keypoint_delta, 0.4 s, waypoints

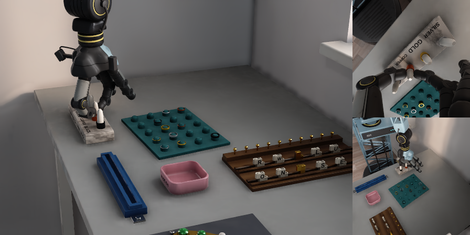R -195 564 1339, 2 100 3, 45 -4 89, 13, tips 0 -22 158, 30 117 162, 0 15 160, -30 117 164. Base. Camera 1390, 0 40 92, 100 0 0

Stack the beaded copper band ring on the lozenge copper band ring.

R501475500498500496502499504t500499500i500500500m500501500r500501500 B500500500
